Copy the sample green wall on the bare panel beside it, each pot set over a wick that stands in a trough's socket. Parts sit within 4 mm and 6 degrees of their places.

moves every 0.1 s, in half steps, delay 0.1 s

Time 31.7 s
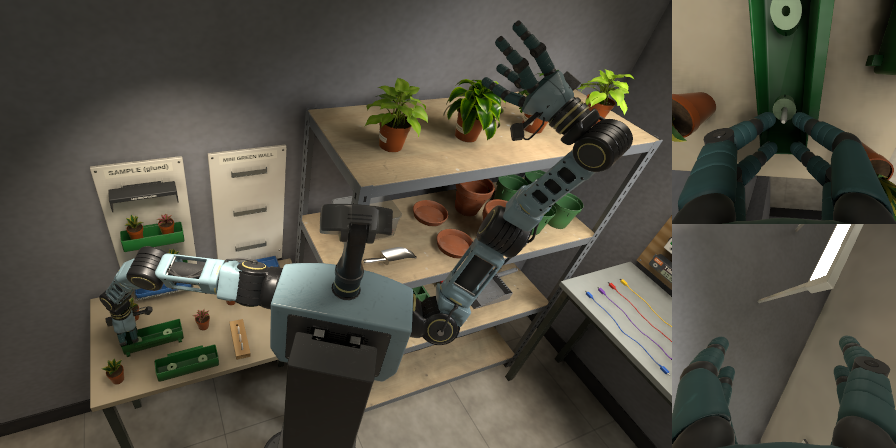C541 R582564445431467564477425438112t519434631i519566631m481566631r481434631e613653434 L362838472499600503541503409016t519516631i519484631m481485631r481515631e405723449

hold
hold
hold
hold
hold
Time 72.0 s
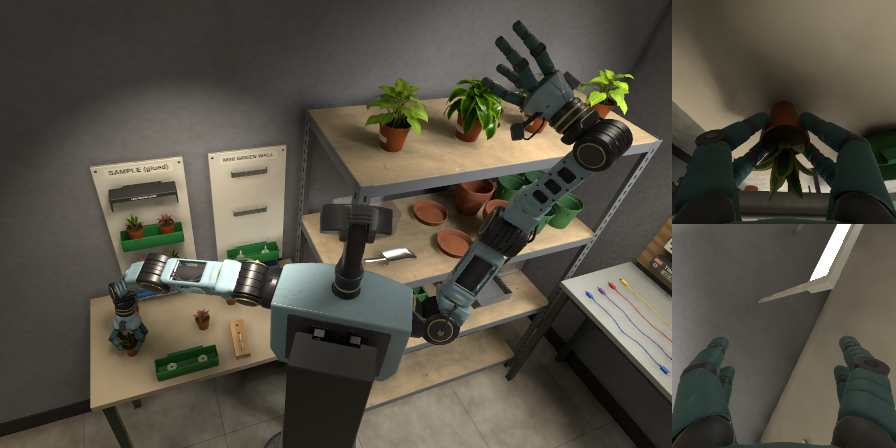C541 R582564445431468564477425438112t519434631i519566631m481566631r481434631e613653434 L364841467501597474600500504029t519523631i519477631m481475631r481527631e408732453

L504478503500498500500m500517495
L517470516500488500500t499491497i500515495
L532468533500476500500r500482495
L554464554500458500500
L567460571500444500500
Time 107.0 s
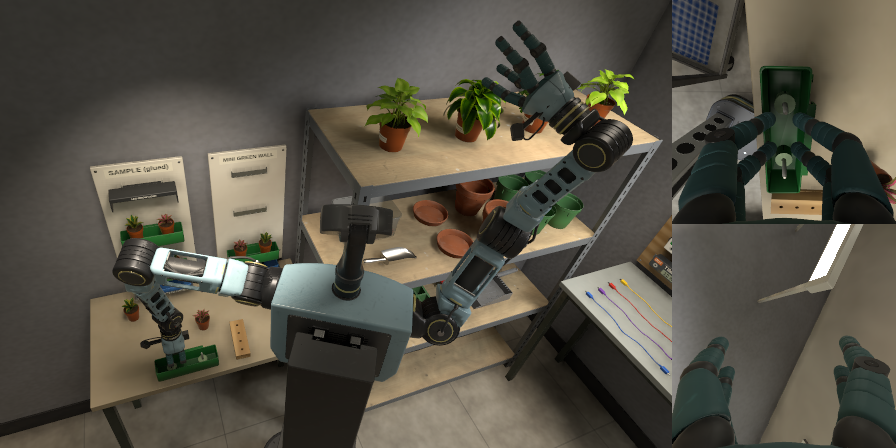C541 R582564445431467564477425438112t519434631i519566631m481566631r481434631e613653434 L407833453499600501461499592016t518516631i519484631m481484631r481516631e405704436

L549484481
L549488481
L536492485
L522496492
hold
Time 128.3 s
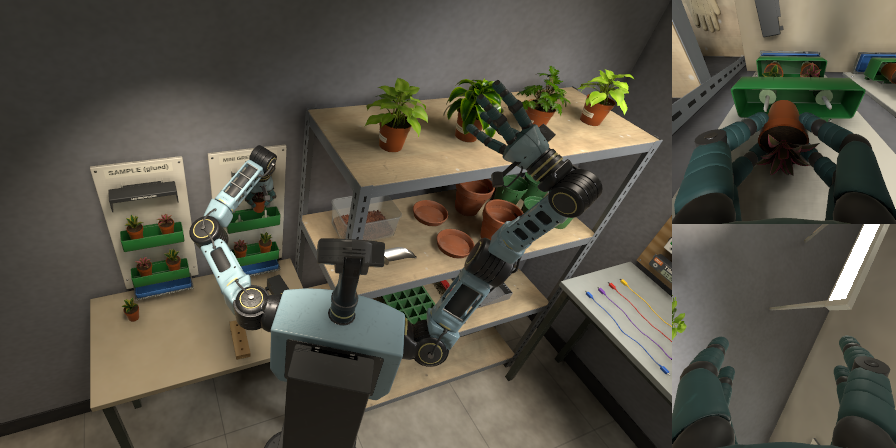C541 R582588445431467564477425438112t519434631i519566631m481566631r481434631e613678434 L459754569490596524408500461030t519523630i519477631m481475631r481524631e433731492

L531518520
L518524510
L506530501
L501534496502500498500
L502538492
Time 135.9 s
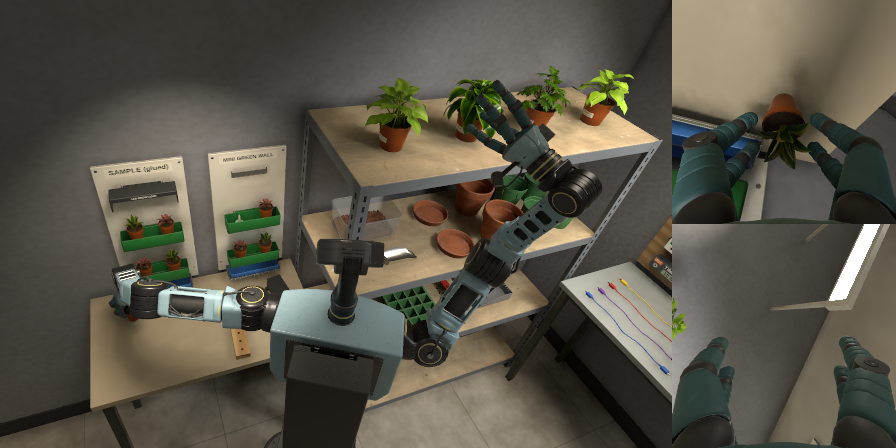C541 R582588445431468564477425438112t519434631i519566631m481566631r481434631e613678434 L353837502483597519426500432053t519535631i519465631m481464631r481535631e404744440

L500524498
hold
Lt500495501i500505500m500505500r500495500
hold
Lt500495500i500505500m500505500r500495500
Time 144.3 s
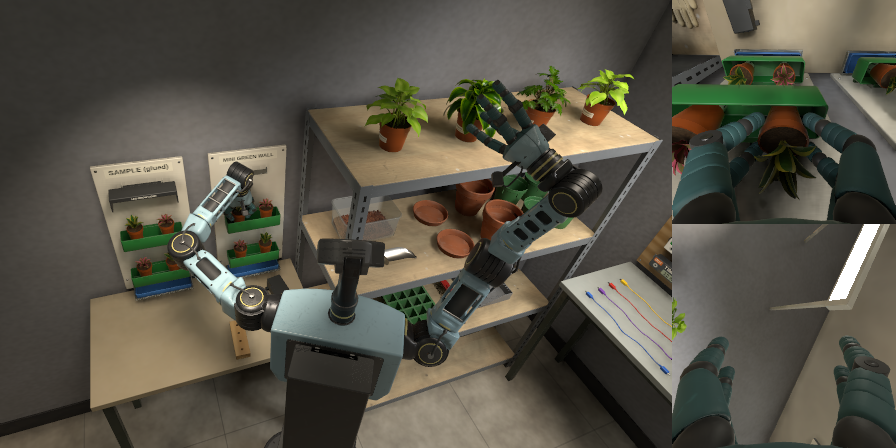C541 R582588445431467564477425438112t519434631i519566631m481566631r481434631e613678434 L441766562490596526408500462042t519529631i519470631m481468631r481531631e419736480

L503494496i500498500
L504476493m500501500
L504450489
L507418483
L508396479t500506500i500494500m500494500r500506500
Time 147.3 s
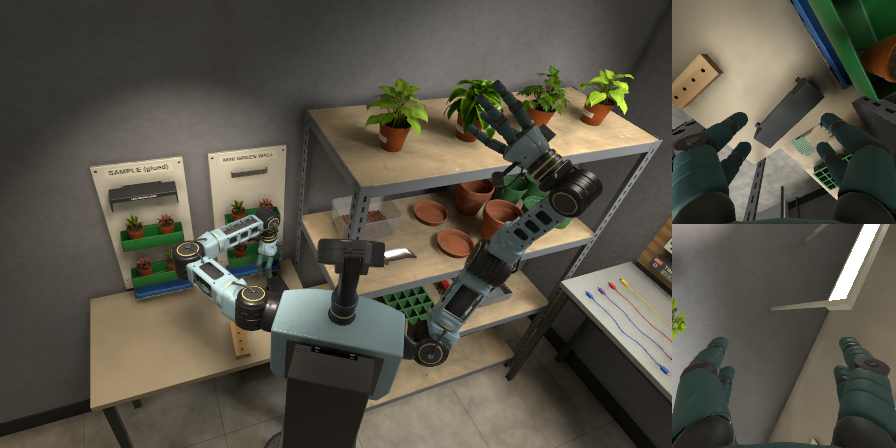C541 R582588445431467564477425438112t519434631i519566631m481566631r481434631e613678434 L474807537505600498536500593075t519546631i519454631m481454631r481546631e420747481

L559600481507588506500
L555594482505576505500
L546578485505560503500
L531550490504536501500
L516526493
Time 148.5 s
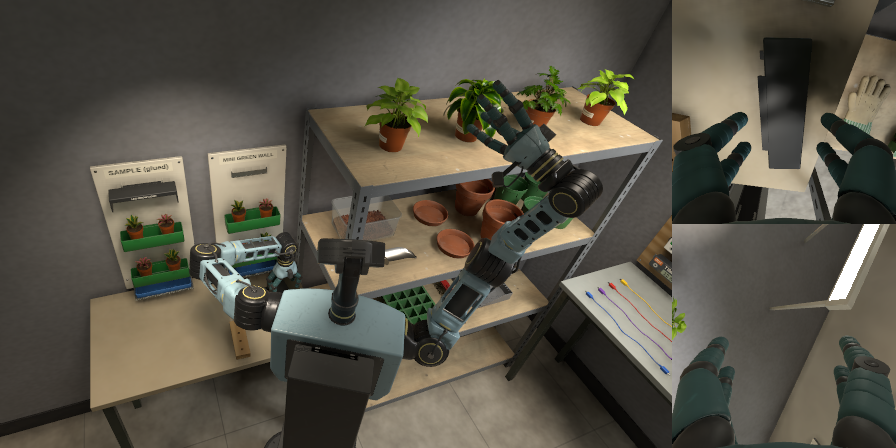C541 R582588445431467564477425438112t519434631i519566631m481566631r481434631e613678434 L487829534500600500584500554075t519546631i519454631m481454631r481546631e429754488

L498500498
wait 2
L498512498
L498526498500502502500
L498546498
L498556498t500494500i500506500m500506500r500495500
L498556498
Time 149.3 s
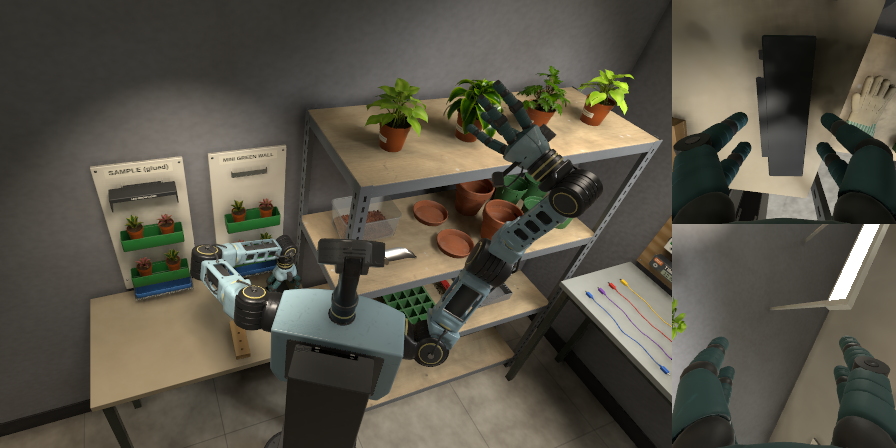C541 R582588445431467564477425438112t519434631i519566631m481566631r481434631e613678434 L487833534499600500585501553075t519546631i519455631m481454631r481546631e429756488

L498550498t500494500i500506500r500495500
L498532498t500494500i500506500m500505500r500495500
L498518498t500499500i500505500m500505500r500495500
Li500500501m500501500r500495500
Lt500496500i500506500m500505500r500495500
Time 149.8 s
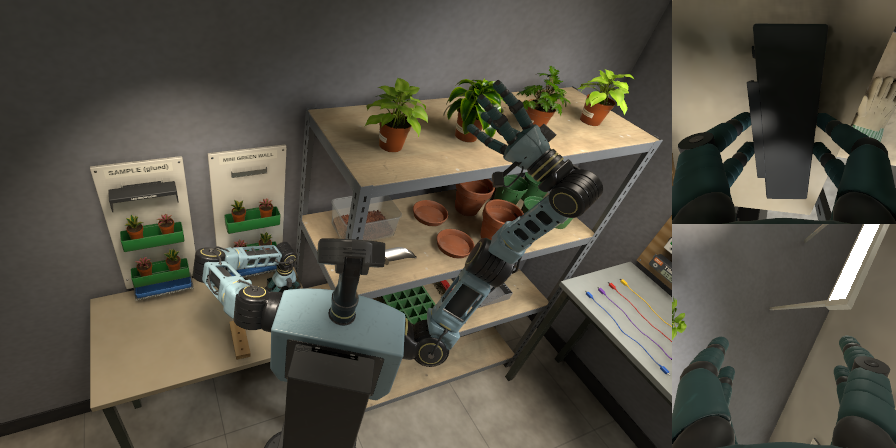C541 R582588445431467564477425438112t519434631i519566631m481566631r481434631e613678434 L486841534499600500585501553063t519540631i519461631m481461631r481540631e431759488

Lt500490500i500514499m500513499r500487499
Lt500485498i500522496m500522497r500480497
Lt500485498i500523496m500522497r500479497
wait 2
L498492498502504500500
L496484497502512500500
L491480496500528500500
L485482495500544500500
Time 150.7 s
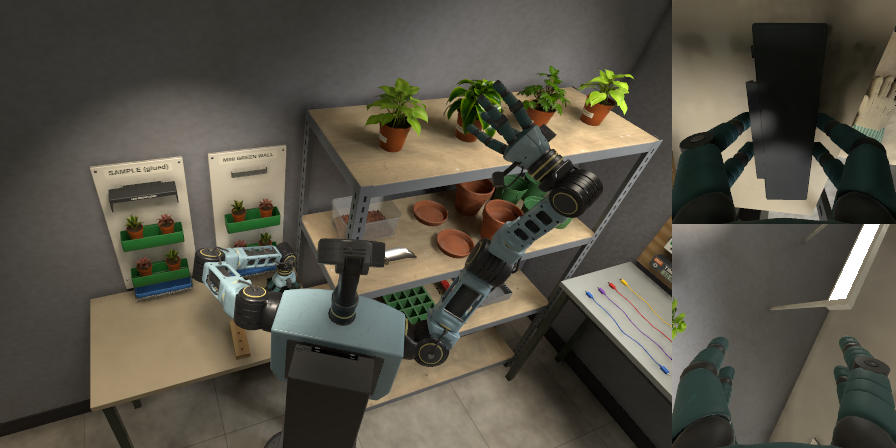C541 R582589445431467564477425438112t519434631i519566631m481566631r481434631e613678434 L486841534499600500586501551060t519538631i519462631m481462631r481538631e431759488

L481488492500556500500
L481492492500564500500
L483494493500568500500
L483494493500570500500
L483494493500570500500
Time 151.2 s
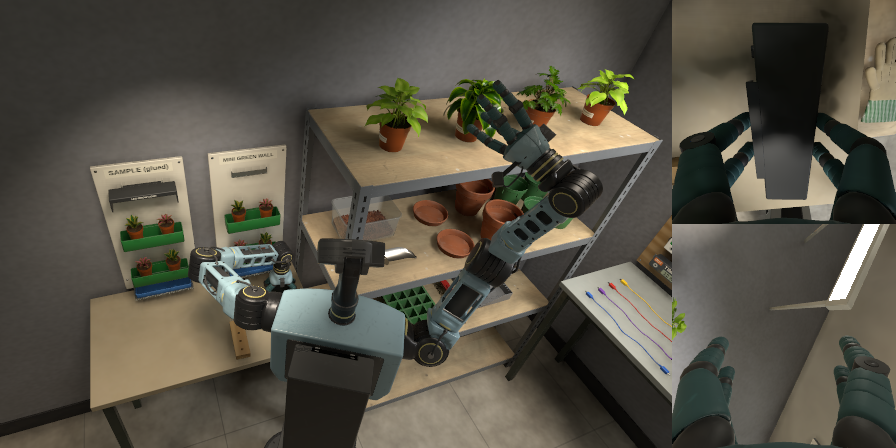C541 R582588445431467564477425438112t519434631i519566631m481566631r481434631e613678434 L483838533499600500598501518060t519538631i519462631m481462631r481538631e428757486

L483494493500570500500
L485494493500570500500e491486496
L485496493500570500500
L485496493500568500500
L483496494500568500500
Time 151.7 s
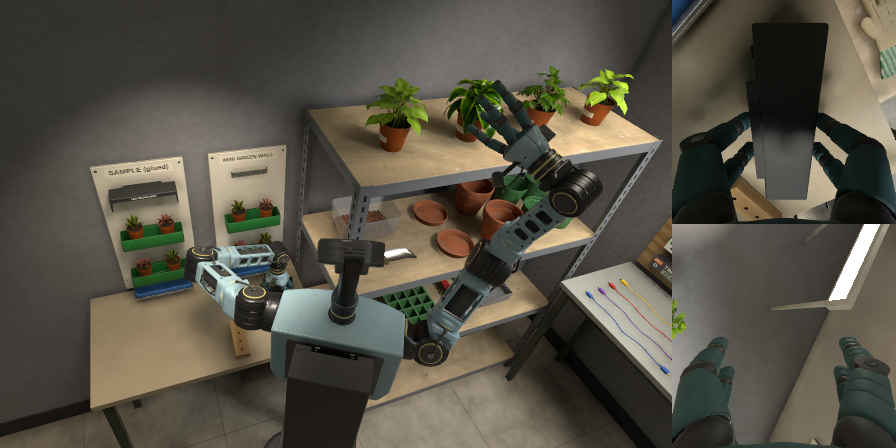C541 R582588445431467564477425438112t519434631i519566631m481566631r481434631e613678434 L480838531499600500596501471060t519538631i519462631m481462631r481538631e426755485

L485496493500570500500
L485496493500570500500
L485496493500570500500
L483496493500570500500
L483496493500570500500
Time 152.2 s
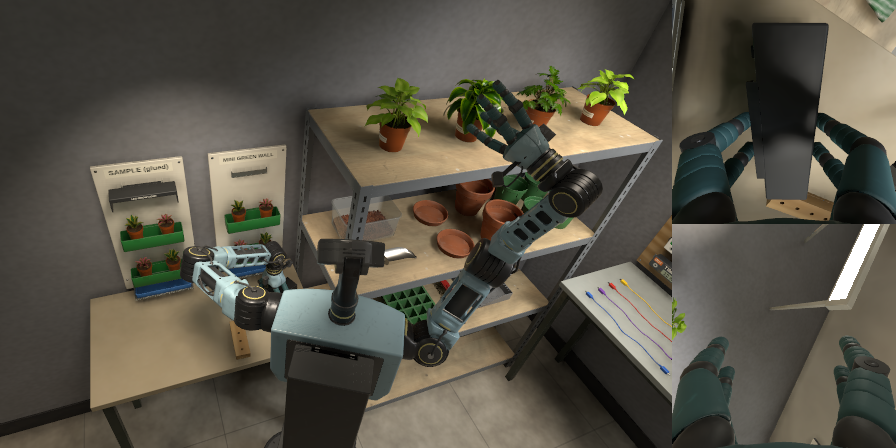C541 R582588445431467564477425438112t519434631i519566631m481566631r481434631e612678434 L477837530500600501572501430060t519538631i519462631m481462631r481538631e424754483

L483498493500570500500
L483498493500570500500
L481498492500568500500
L483502493500566500500
L485506493500558502500
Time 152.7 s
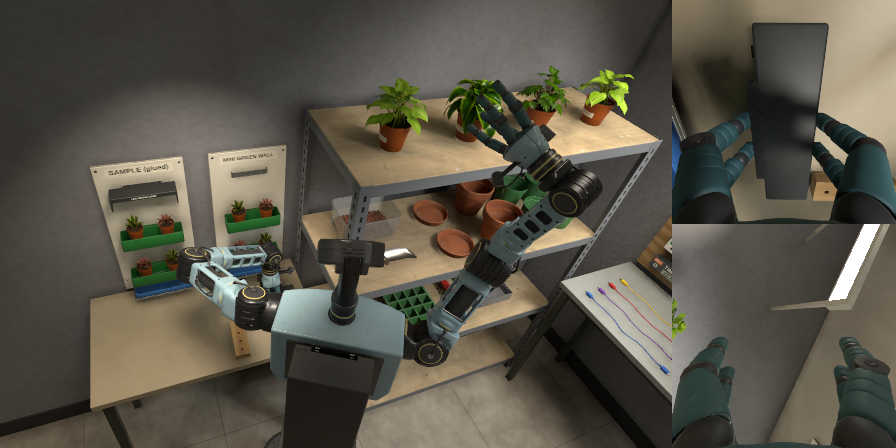C541 R582588445431467564477425438112t519434631i519566631m481566631r481434631e613678434 L474837529500600501532501405060t519538631i519462631m481462631r481538631e421753481

L491516494500542502500
L495520497500526500500
L498518498
hold
hold
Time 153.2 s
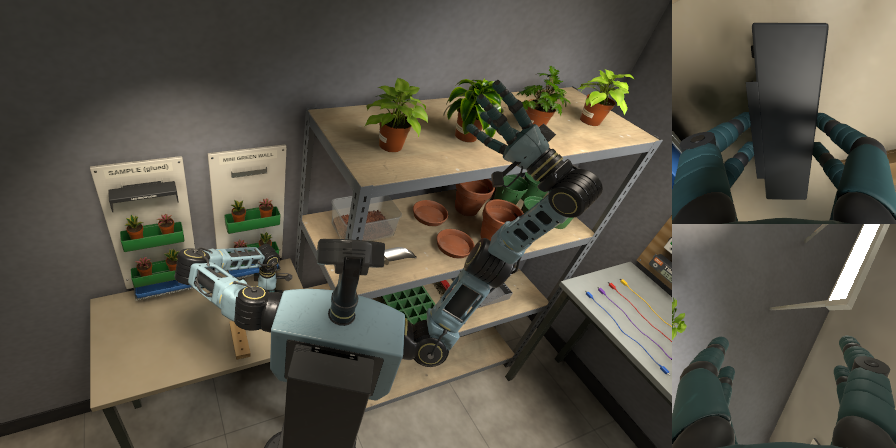C541 R582588445431467564477425438112t519434631i519566631m481566631r481434631e613678434 L471840529500600500505500400060t519538631i519462631m481462631r481538631e421754480

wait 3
Lt500490499i500517498m500516498r500485498
Lt500497500i500506500m500506500r500495500
L500496498t500501500i500499500m500499500r500501500
Lt500503500i500497500m500497500r500503500
Lt500504500i500495500m500495500r500505500
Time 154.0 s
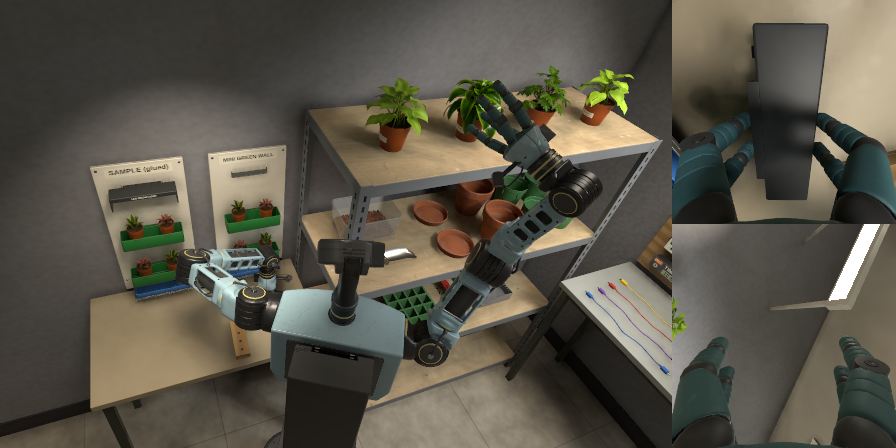C541 R582588445431467564477425438112t519434631i519566631m481566631r481434631e613678434 L471841529500600500504500400063t519540631i519460631m481460631r481540631e421754480

Lt500507500i500493500m500492500r500507500
Li500495500m500495500r500505500
Lt500503500
L500496498
L500478498
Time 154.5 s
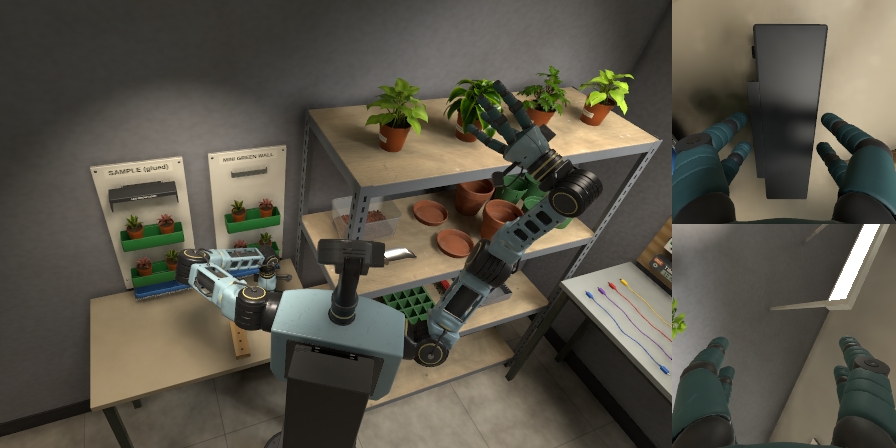C541 R582588445431467564477425438112t519434631i519566631m481566631r481434631e613678434 L471841529500600500504500400076t519546631i519454631m481454631r481546631e421754480

L500460500500498500500
L498448500496488499500e493478496
L493446503492474500500e494476499
L485446503482452498500
L480446506476434495500t500493500i500506500m500506500r500494500
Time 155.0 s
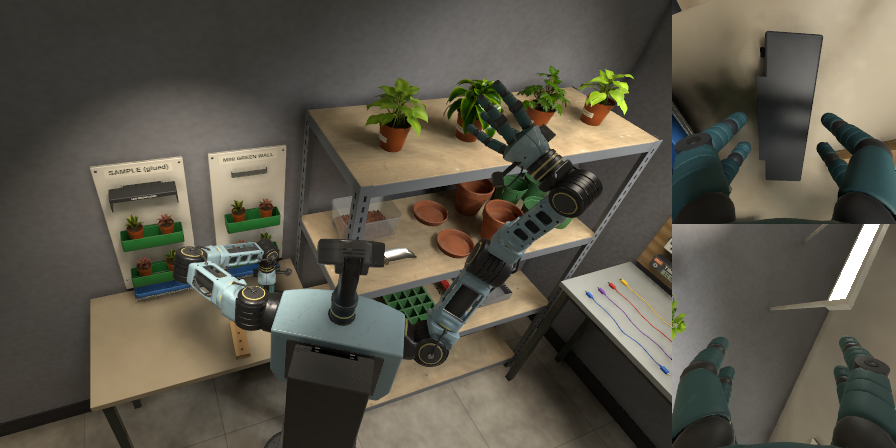C541 R582588445431467564477425438112t519434631i519566631m481566631r481434631e613678434 L471833529500600498512498401076t519546631i519454631m481454631r481546631e420751480

L476448505471420490500t500487500i500512500m500512500r500488500
L475450503470414486500t500487500i500512500m500512500r500488500
L475452501471412482500t500488500i500512500m500512500r500488500
L474454499473410480500t500490500i500512500m500512500r500488500
L475458495476410477500t500497499i500506499m500506499r500494499
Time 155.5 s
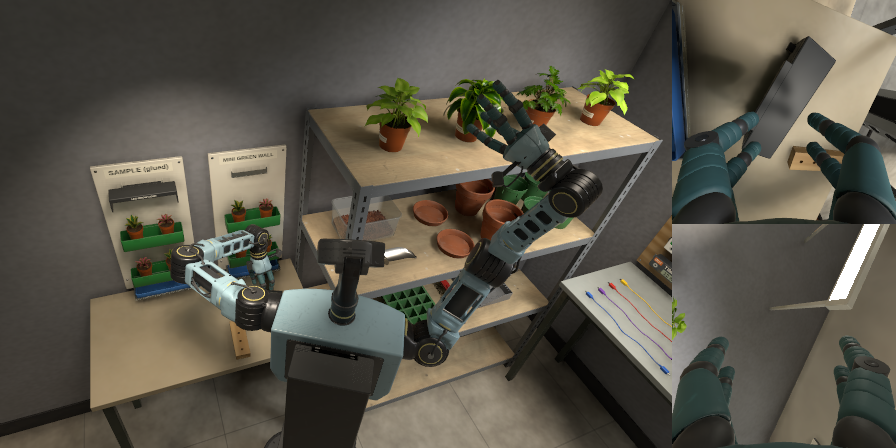C541 R582588445431467564477425438112t519434631i519566631m481566631r481434631e613678434 L466823530514598483560478423046t519530631i519468631m481468631r481532631e418748478

L474464489478410475500t500496500i500504500m500504500r500496500
L480480478483412472500t500497500i500505499m500505499r500495499
L486494471487414471500t500492498i500512497m500512497r500488497
L493510466490412467500t500498500i500504500m500504500r500496500
L497520465494412468500t500502501i500498501m500498501r500502501
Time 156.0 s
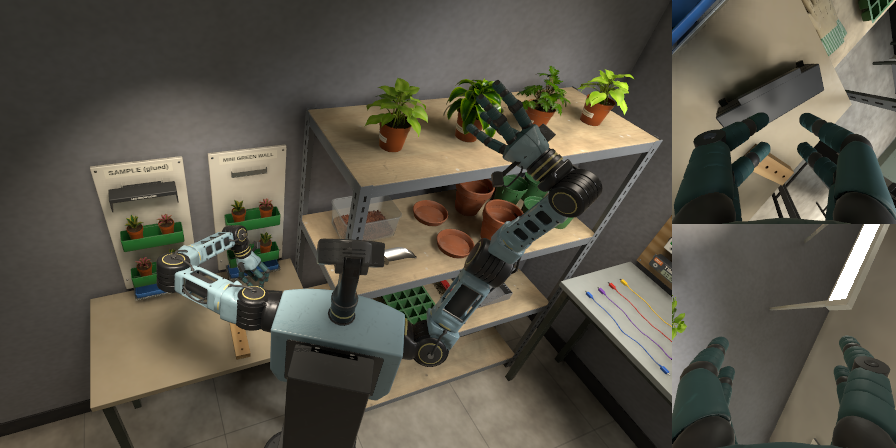C541 R582588445431467564477425438112t519434631i519566631m481566631r481434631e613678434 L463819527541591488586458472027t519522630i519479630m481479630r481521630e411747468

L503526464497412467500
L507528465501412465500
L509530465507410467500
L511530465511410467500
L511532464514410470500
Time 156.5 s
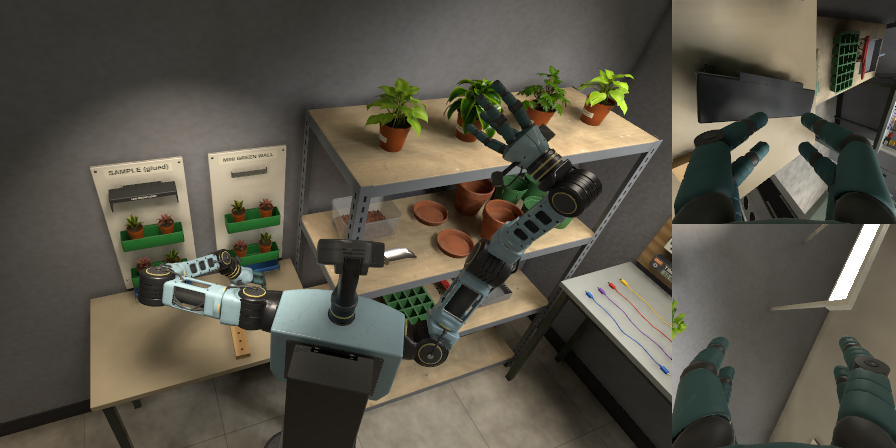C541 R582588445431467564477425438112t519434631i519566631m481566631r481434631e613678434 L464824521559579518575438523034t519525631i519475631m481475631r481525631e405743451

L513532464518412471500
L515528464519418475500
L517526467520424480500e500494502
Re500500502 L517524467520426482500
L520526463524424484500
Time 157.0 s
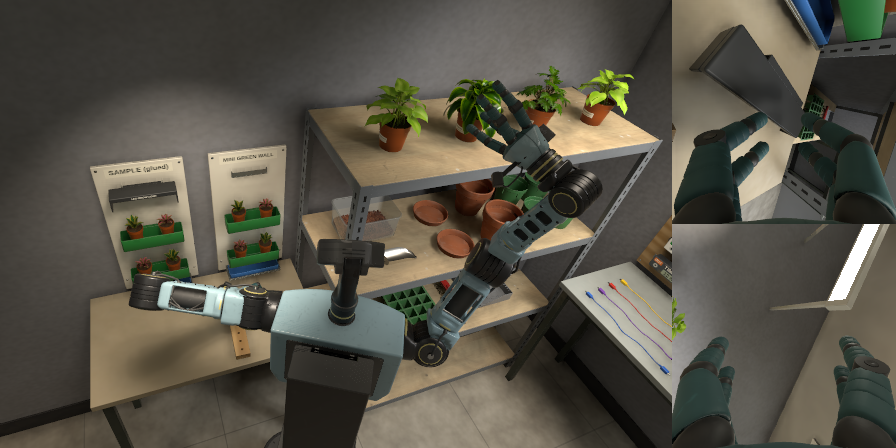C541 R582588445431467564477425438112t519434631i519566631m481566631r481434631e613678434 L467830516550564559542423549034t519525631i519475631m481475631r481525631e404740443

L521526457527418485500
L522522449531414490500
L525516446530416494500e540626573
L523506446527426497500e549628563
L519502455520442500500
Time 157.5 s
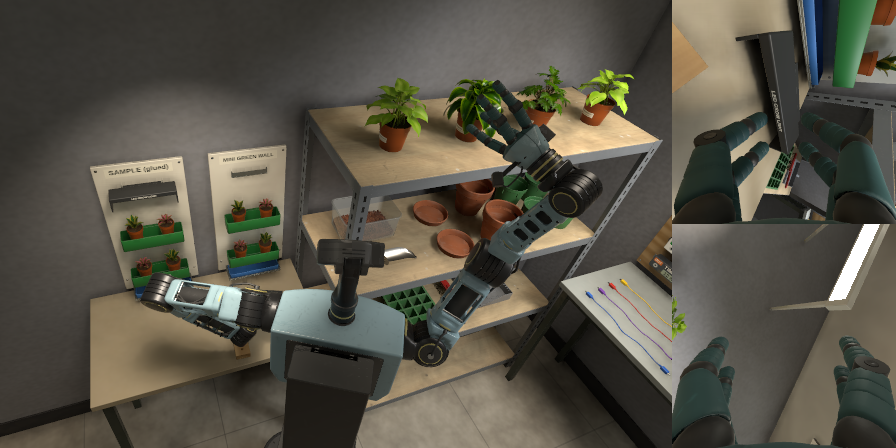C541 R582588445431468564477425438112t519434631i519566631m481566631r481434631e613678434 L471834508515547587508412547034t519525631i519475631m481475631r481525631e407753453

L512498470514464501500
hold
hold
hold
hold
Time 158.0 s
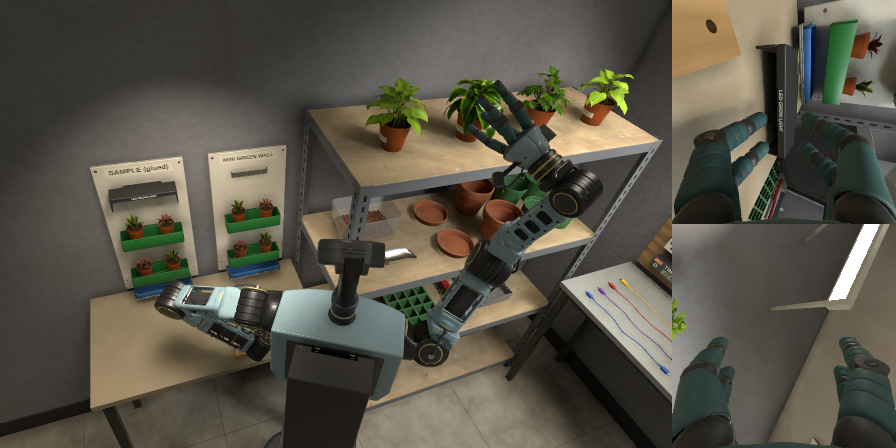C541 R582588445431467564477425438112t519434631i519566631m481566631r481434631e612678434 L472834504496541591499409541034t519525631i519475631m481475631r481525631e413767459

hold
L501510515500498500500
L502522531
L501536553
L501542567498498498500
L500536571
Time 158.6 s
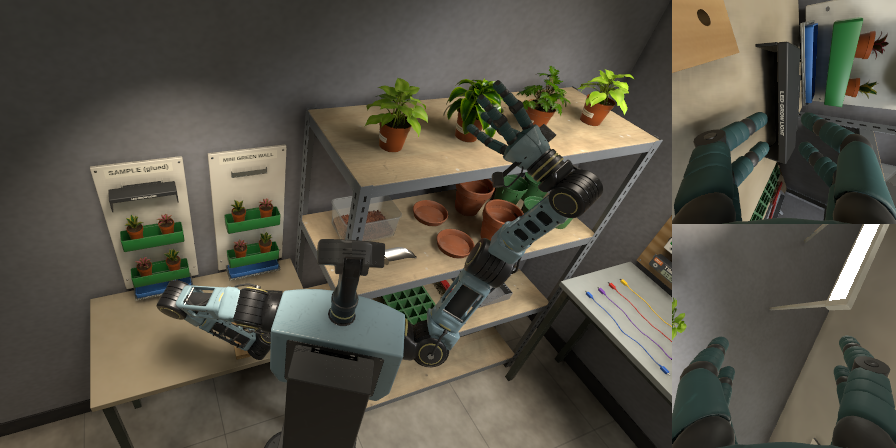C541 R582588445431467564477425438112t519434631i519566631m481566631r481434631e612678434 L472836508495540591498408540034t519525631i519475631m481475631r481525631e414768460

L499524567t500495500i500505500m500505500r500495500
L498514559
L498506551500500500500t500495500i500505500m500505500r500495500
L497502534t500495500i500505500m500505500r500495500
Lt500495500i500505500m500505500r500495500
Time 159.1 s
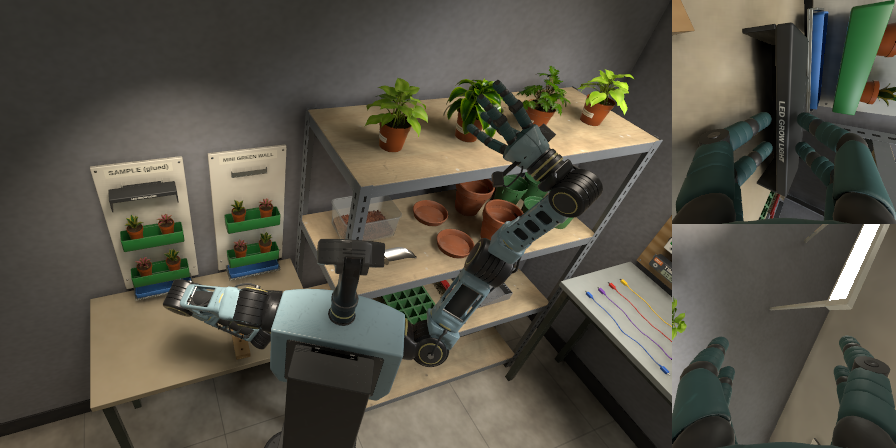C541 R582588445431467564477425438112t519434631i519566631m481566631r481434631e612678434 L472842521495541591497409541025t519520631i519479631m481479631r481521631e417770464

Lt500495500i500505500m500505500r500495500
Lt500495500i500505500m500505500r500495500
Lt500499500i500500499m500499500r500495500
Lt500494497i500510496m500510496r500491496
Lt500482491i500528486m500528486r500474486
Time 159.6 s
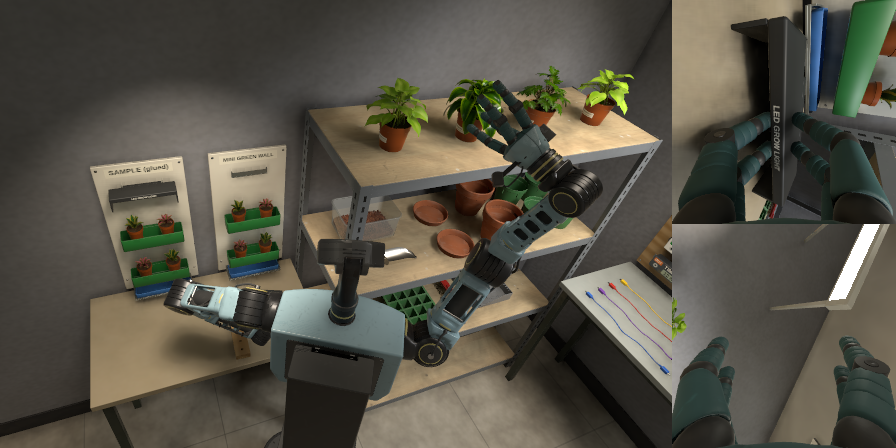C541 R582588445431467564477425438112t519434631i519566631m481566631r481434631e613678434 L472842523495541591497409541016t519515632i519483631m481483632r481515632e417770465

Lt500473484i500541473m500541472r500462473
Lt500472483i500542469m500542469r500460470
Lt500473484i500541470m500541470r500461471
L500498498
L500478498
L502450502500498500500
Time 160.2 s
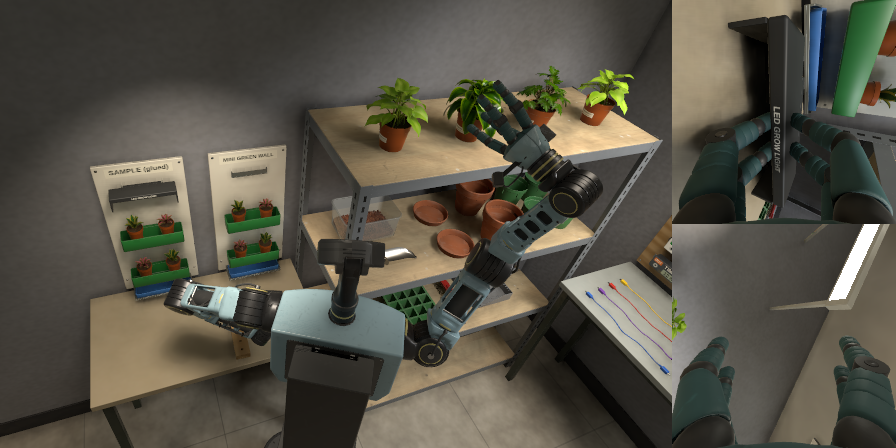C541 R582588445431467564477425438112t519434631i519566631m481566631r481434631e613678434 L472841523495540591497408540010t519513630i519486631m481486631r481513630e417770465

L506414520502492500500
L511388539504486501500
L517372558506482501500
L523368570506480501500e509476535
L526368575506478501500
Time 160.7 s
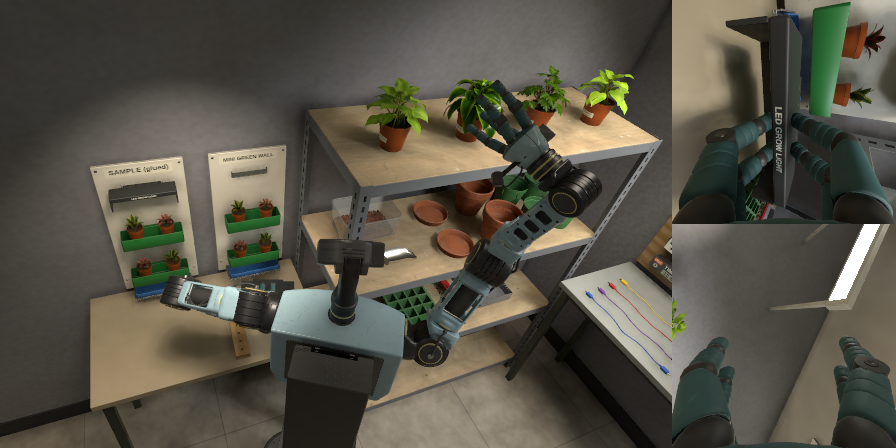C541 R582588445431467564477425438112t519434631i519566631m481566631r481434631e612678434 L473826528490540591495408539010t519513630i519486630m481486630r481513630e415765465

L528366573506476501500
L527364567508476502500
L525360560508476502500
L522356551508476502500
L520352545508478502500
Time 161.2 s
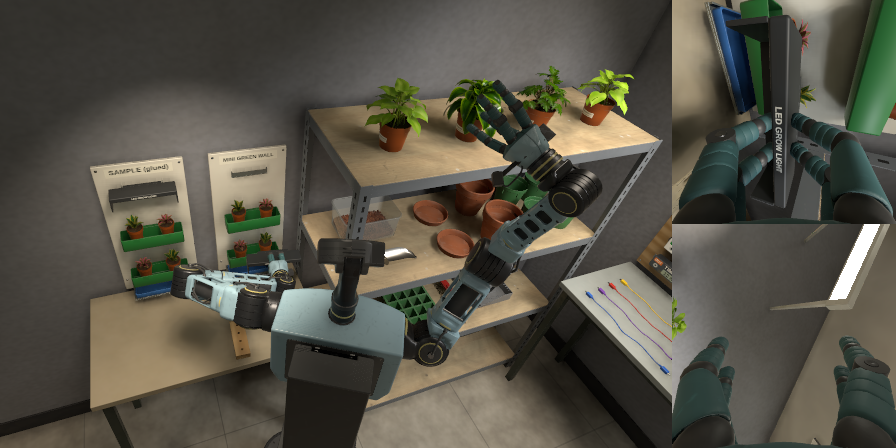C541 R582588445431467564477425438112t519434631i519566631m481566631r481434631e613678434 L477800543475536590490407535010t519513630i519486630m481486630r481513630e419762474

L516350534506482501500
L509348524504486501500e526462544
L499346514e514452531
L491346506e502444521
L476348497
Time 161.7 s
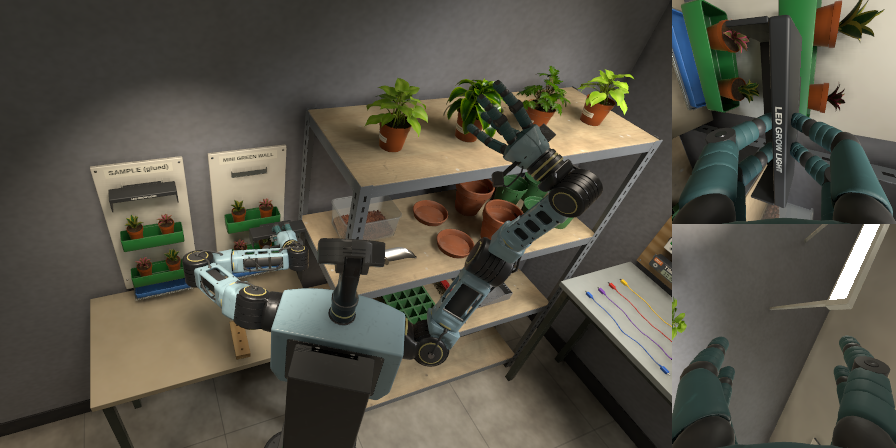C541 R582588445431467564477425438112t519434631i519566631m481566631r481434631e613678434 L480772550464534587487406531010t519513630i519487630m481486630r481513630e425757484

L459352490
L438362485
L420378484
L415404485
L423430487
